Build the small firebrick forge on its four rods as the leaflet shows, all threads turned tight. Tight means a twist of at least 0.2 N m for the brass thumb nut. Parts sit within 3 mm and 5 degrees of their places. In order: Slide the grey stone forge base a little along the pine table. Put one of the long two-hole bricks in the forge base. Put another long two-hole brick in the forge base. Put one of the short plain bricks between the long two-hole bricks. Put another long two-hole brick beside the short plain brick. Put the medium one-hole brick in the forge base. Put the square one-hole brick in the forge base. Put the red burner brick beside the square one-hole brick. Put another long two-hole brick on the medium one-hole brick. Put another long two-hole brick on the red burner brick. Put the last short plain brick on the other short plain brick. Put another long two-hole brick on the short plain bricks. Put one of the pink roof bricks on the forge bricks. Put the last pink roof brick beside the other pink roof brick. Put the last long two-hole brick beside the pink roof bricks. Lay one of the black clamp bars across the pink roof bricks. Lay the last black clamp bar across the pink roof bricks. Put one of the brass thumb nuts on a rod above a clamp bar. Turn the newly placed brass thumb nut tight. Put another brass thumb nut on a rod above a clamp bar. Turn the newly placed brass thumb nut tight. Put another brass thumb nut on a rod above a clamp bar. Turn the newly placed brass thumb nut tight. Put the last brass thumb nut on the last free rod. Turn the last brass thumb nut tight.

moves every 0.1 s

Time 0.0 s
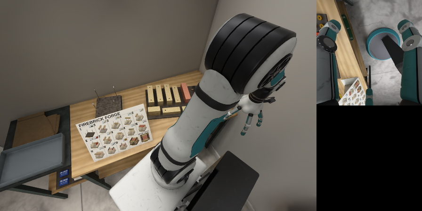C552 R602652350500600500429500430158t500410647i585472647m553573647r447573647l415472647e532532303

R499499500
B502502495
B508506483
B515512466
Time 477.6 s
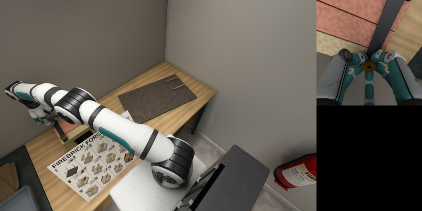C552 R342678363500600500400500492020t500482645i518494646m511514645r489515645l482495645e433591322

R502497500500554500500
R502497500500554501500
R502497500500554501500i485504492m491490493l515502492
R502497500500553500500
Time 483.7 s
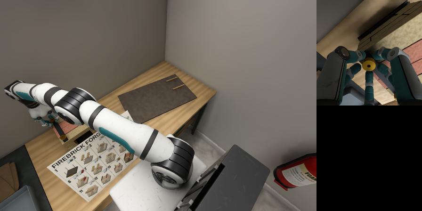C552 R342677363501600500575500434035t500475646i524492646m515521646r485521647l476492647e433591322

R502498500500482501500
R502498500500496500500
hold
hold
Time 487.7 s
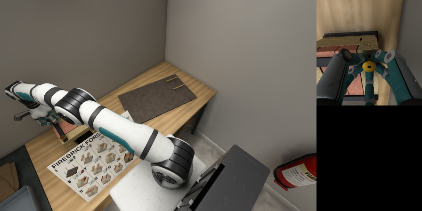C552 R342678363500600500532500595021t500481646i517494646m510515645r490515646l483495646e433592322

R502498499500554501500
R502498499500554500500
R502498499500554500500
R502498499500554500500
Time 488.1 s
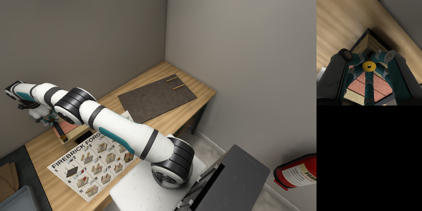C552 R342678363500600500590500543021t500481646i517494646m510515645r490515646l483494646e433591322

R502498500500554500500
R502498500500553500500
R502497499501540500500
R502497499500519500500
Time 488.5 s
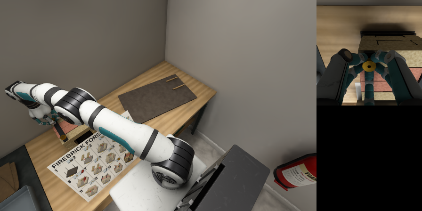C552 R342678363500600500599500483021t500481646i517494646m510515645r489515646l483494646e433591322

Rt500509495i488505493m495491494r504487493l513504492
Rt500510495i486505492m494489493r505486492l515505491
Rt500507497i491504495m497493496r503490495l510503494
Rt500503499i496502498m499497499r501495498l505502498
Rt500500499i500501500m499500500r501500500l501500500
R502498500t500500499i501500500m500501500r500501500l499500500
Rt500500499
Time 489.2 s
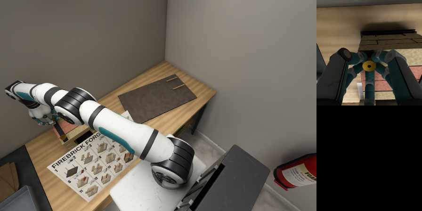C552 R342678363500600500598500479024t500479646i519494647m511516646r489516647l482494647e433591322

R502498500500499500500t500499500i500500499m501500499r499500499l499500499
R502498500500498500500t500499500i501500499m501501499r499501499
R502499500500484500500t500496500i504499500m503503500r497503500l496499500
R502499500500464500500m502503500l497499500
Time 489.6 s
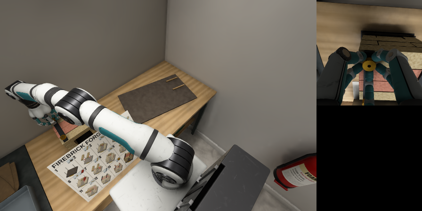C552 R342678363501600500600499496029t500476646i521493646m513518645r487518646l480493646e433592322

R502499500500451501500t500498500r497503500l496499500
R502499499500447501500i502499500m501502500r498502500l497499500
R502498500500446500500t500499501m502501501r499502500l497499500
R502499500500446500500m502501501
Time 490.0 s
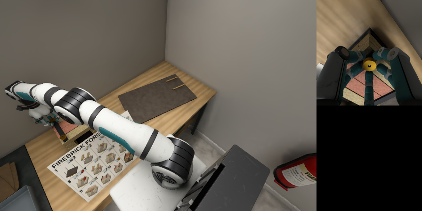C552 R342678363500600500574500568034t500475646i524492646m514520646r485520646l476492646e433591322

R502499500500446500500m501501501
R502499500500446500500i501500500
R502499500500446500500
R502499500500446500500
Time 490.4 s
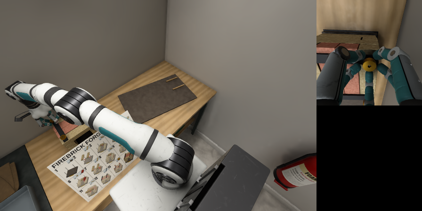C552 R342678363500600500503500600035t500474647i525492646m515521647r485521646l475492646e433591322

R502498500500447500500
R502498499499447500500
R502499499499446500500
R502499500500446500500
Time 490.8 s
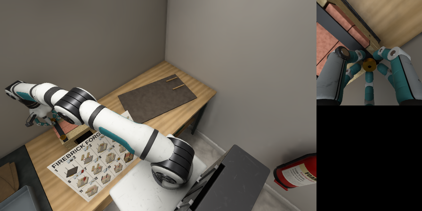C552 R342678363500600500439500579035t500474647i525492646m515521647r485521646l475492646e433591322

R502499500500446500500
R501498500500446500500
R502499500500446500500
R502499500500446500500
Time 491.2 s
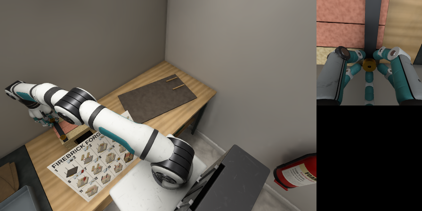C552 R342678363500600500401500512035t500474647i525492646m515521647r485521646l475492646e433591322

R502499499500447500500
R502499499500447500500
R502498500500446500500
R502498500500446500500
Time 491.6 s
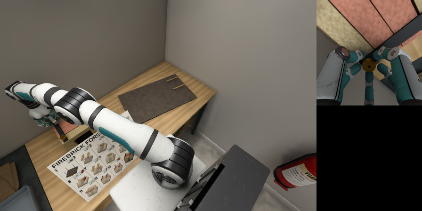C552 R342678363500600500429500430035t500474647i525492646m515521647r485521646l475492646e433591322

R502499500500446500500
R501499500500446500500
R501499500500446500500
R502499500499446500500
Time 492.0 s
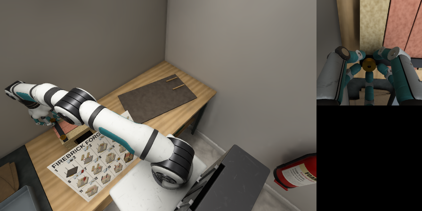C552 R342678363500600500500500400035t500474647i525492646m515521647r485521646l475492646e433591322

R502498499499447500500
R502498500500447500500
R502498500500446501500
R502499500500452501500
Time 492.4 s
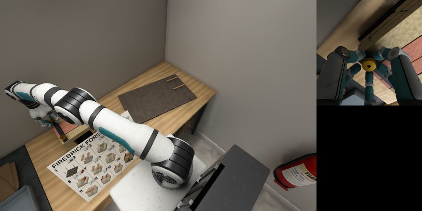C552 R342678363500600500564500423035t500474647i525492646m515521647r485521646l475492646e433591322

R502498500500473500500
R502499499500491500500
hold
hold
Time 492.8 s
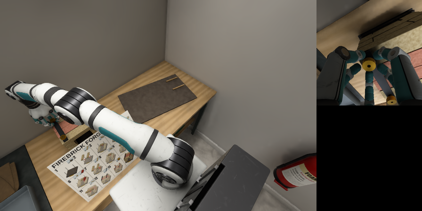C552 R342678363500600500581500441035t500474647i525492646m515521647r485521646l475492646e433591322

Rt500503500i498500500m499498500r501499500l501501500
R502498500500501500500t500505500i495501500m497496500r503496500l505502500
Rt500505500i492502500m497496500r502497500l508503500
R502499500500501500500t500505500i496501500m497496500r502496500l504501500
R502499500500501500500t500505500i496502500m497496500r502496500l505501500
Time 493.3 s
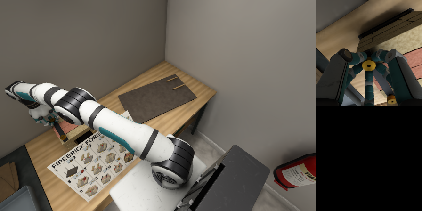C552 R342678363500600500580500440026t500479647i519493647m512517647r487518646l480494647e433591322

R502499500500505500500t500501500i500501500m497496500r502496500l500500499
R502499500500523500500t500502499i499500499m499499499r501500500l501500499
R502500500500543500500t500506497i493502496m496494496r504496497l508502496
R502499500500552500500t500511494i487504493m492489492r507491493l514504493
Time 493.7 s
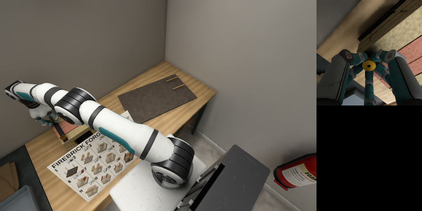C552 R342678363500600500556500417022t500481647i519494646m511515647r489515646l480494646e433591322

R502499500500554500500t500513493i484505491m490486490r509488491l517505491
R502498500500554500500m490487491r508488492
R502498500501554500500i485504492l516503492
R502498500501554500500
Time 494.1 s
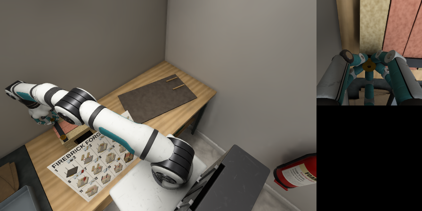C552 R342678363500600500481500402020t500482646i517495645m511514646r490514645l482495646e433591322

R502498500500554500500
R502498500500554501500
R502498500500554500500
R502498500500554500500
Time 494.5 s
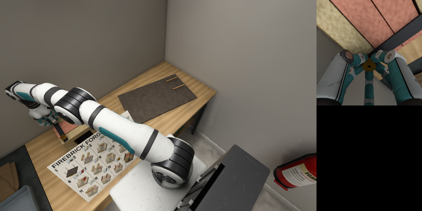C552 R342678363500600500422500437020t500482646i517495646m511514646r489514645l482495646e433591322

R503498500500554500500
R503498499500554500500
R502498500500554500500i485503492m489488491r507489493l516503491
R502498500500553500500
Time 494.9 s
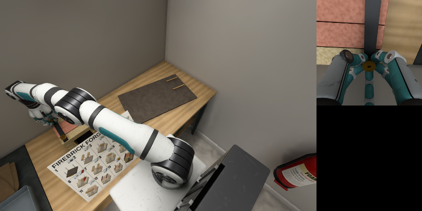C552 R342678363500600500401500511020t500482646i517495646m511515646r489514645l482495646e433591322

R503498499500553500500
R503498499500554500500
R503498500500554500500
R503498500501554500500
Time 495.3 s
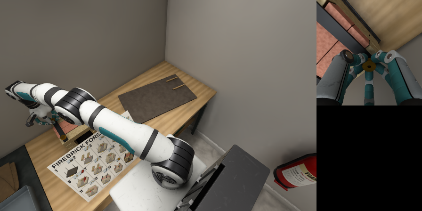C552 R342678363500600500446500584020t500482646i517495646m511515646r489514645l482495646e433591322

R503498499501554500500
R502498499500554500500i485502492
R502498499500554501500
R503498499500554500500
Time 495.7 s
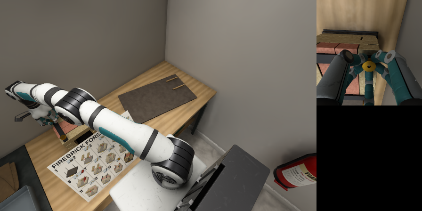C552 R342678363500600500523500597020t500482646i517495646m511515646r489514645l482495646e433591322

R503498499500554500500
R502498499500554500500
R502498499500554500500
R502498499500554500500
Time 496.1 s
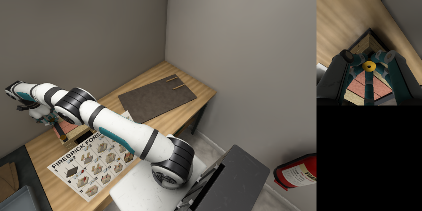C552 R342678363500600500585500552020t500482646i517495646m511515646r489514645l482495646e433591322

R502498499500554500500
R502498499501553500500
R502498499501540500500
R502498499500519500500
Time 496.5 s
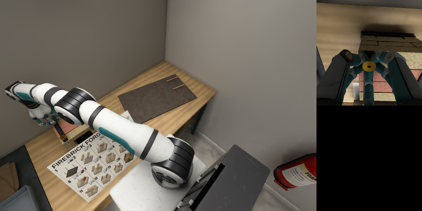C552 R342678363500600500599500483020t500482646i517495646m511515646r489514645l482495646e433591322

hold
Ri485501492m488488491l517502491
Ri486501493m489489492r507490494l516502492
Rt500505497i493501496m495494496r503495497l508501496
Rt500499500i500501500m500499500r500501500l500501500
Ri501500500m500501500l499500500
R502498500500499500500m500501500r499501500
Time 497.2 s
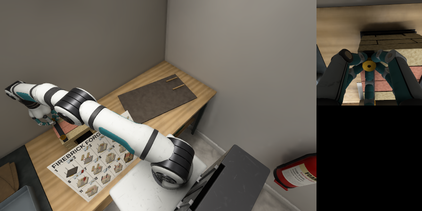C552 R342678363500600500598500479022t500480647i519495646m512515646r489515646l481494646e433591322

R502499500t500500499l499500500
R502499500500498500500t500499499i501499499m500501499r499501499l499500499
R502499500500484500500t500494500i505498500m503504500r497504500l495498500
R502499500500464501500t500494500i506497500m504506500r497505501
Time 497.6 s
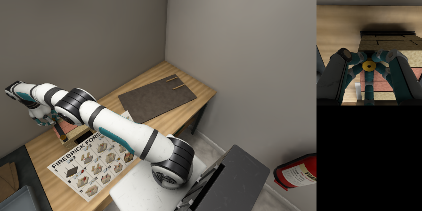C552 R342678363501600500599499489026t500478646i521494646m512517646r488517645l479494646e433592322

R502498500500451501500m503504500
R502498500500447500500t500499500i502499500
R502499500500446500500
R502499499500446500500
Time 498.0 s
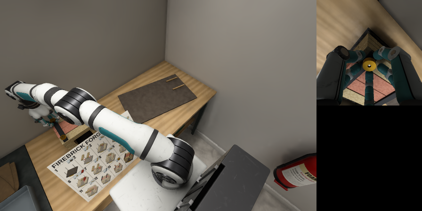C552 R342678363500600500580500560035t500474646i525492646m515521646r485521646l475492646e433591322

R502499500500446500500i500500501
R502499500500446500500
R502499500499447500500
R502498500499447500500
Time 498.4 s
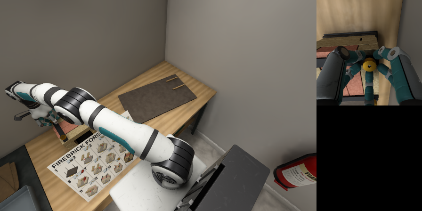C552 R342678363500600500523500597035t500474646i525492647m515521646r485521646l475492646e433591322

R502499500500446500500
R502499500500446500500
R502499499500446500500
R502499500500446500500
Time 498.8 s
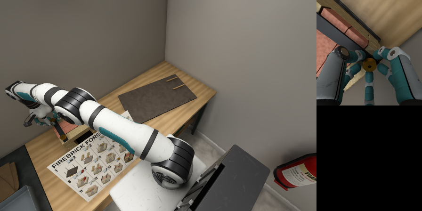C552 R342678363500600500439500579035t500474646i525492647m515521646r485521646l475492646e433591322

R501498500500446500500
R502498500500447500500
R502499499500447500500
R502498499500446500500
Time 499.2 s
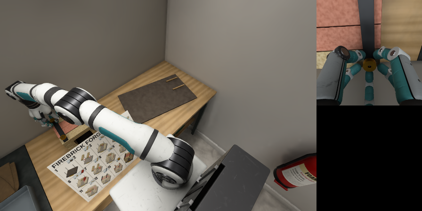C552 R342678363500600500402500522035t500474646i525492647m515521646r485521646l475492646e433591322

R502499500500446500500
R502499500500446500500
R502499500500446500500
R501498500500446500500
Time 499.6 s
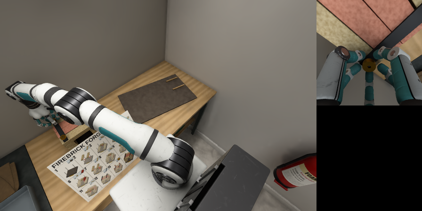C552 R342678363500600500422500437035t500474646i525492647m515521646r485521646l475492646e433591322

R501498500500446500500
R502499500500446500500
R502499499500447500500
R502499499500447500500
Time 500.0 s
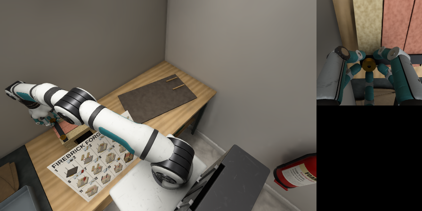C552 R342678363500600500490500401035t500474646i525492647m515521646r485521646l475492646e433591322

R502499500500446500500
R502498500499446500500
R502498500499446500500
R502499500500453500500
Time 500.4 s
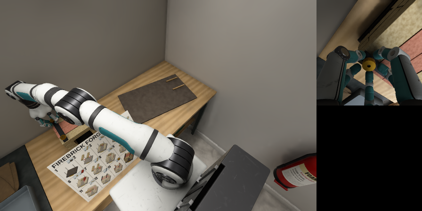C552 R342678363500600500564500423035t500474646i525492647m515521646r485521646l475492646e433591322

R502499500500473500500
R502498500500491500500
R502498500
hold
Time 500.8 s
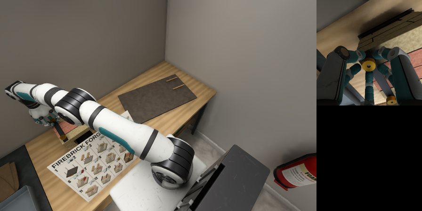C552 R342678363501600500580499441035t500474646i525492647m515521646r485521646l475492646e433592322

Rt500502500i497501499m499499500r501499500l502500500
Rt500504500i495502499m497496500r502497500l504501500
Rt500504500i495502500m495493500l504501500
Rt500504500i496501500m498497500r502496500l504502500
R502499500500501501500t500504500i496501500m497496500r502496500l505502500
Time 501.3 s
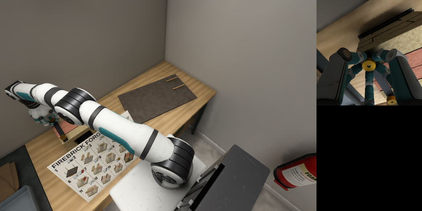C552 R342678363501600500580500440026t500478646i521494647m512516646r487518646l479493647e433592322

R502499500500502501500t500504500i495501500m498497500r502497500
R502499499500508500500t500501500i498501500m499499500
R502499499500527500500t500506497i492503496m495494496r505493496l508502496
R502499500500544500500t500511493i485506490m491488490r509487490l516504490
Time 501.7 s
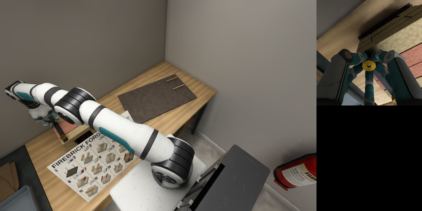C552 R342678363500600500568500427023t500480647i518494647m511515646r489516647l481494647e433591322

R502499500500552500500t500513492i482507488m489486489r510485489l518505488
R502498500500553500500t500513492i482507488m489485489r511484488l519505488
R502498500500553500500t500513493r511484489
R502498500500553500500
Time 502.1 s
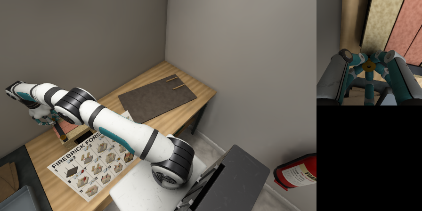C552 R342678363500600500498500400020t500482645i517494645m510514645r489515645l483495646e433591322

R502497500500553500500r510484489
R502497500501553500500
R502498500501554500500
R502497500500554500500
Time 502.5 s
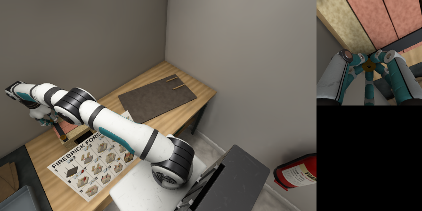C552 R342678363500600500428500431020t500482645i517494645m510514645r489515645l482495646e433591322

R502497500500553500500
R502498500500553500500
R503497500500553500500
R503497500500553500500
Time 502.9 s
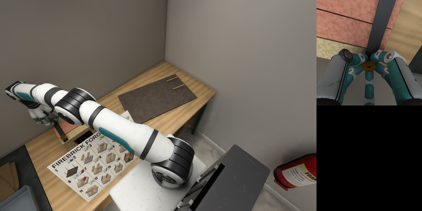C552 R342678363500600500400500502020t500482645i517494645m510514645r489515645l482495646e433592322

R503497500500553500500
R503497500500553500500
R503497500500553500500i483508489r509483489l519503489
R503497499501553500500
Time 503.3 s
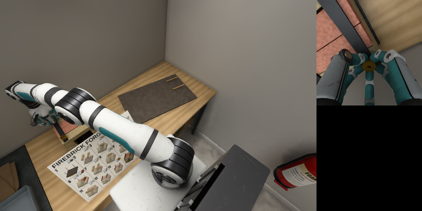C552 R342678363500600500423500564020t500482645i517493646m511514645r490515645l483496645e433591322

R503497499501554500500i483510488l519502489
R502497499500554500500
R502497499500553500500i483511488m487487489l519500489
R502497499500553501500
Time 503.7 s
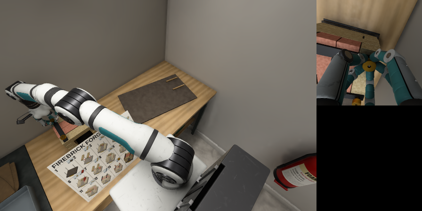C552 R342678363500600500491500600020t500482645i517492646m513512645r491516645l483497645e433592322

R502497499500554501500i483513488m484489489r506482489l519497489
R502497500500554500500
R502497500500554500500i483515488m481491490r503481490l520493490
R502497500500554500500r502481490l520491490
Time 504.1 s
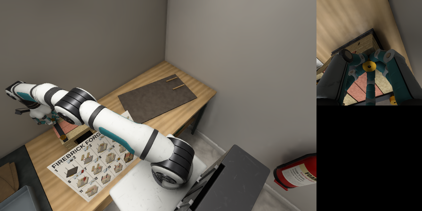C552 R342679363500600500563500577020t500482645i517492645m515510645r493516645l482500645e433591322

R502497500500552500500i484516488m479493489r501480490l521489490
R502497500501535500500m478494489l521488490
R503498499500515500500i486516489m477495489r500479490l521493489
R503497498500504500500m477497490r499477489l521497488
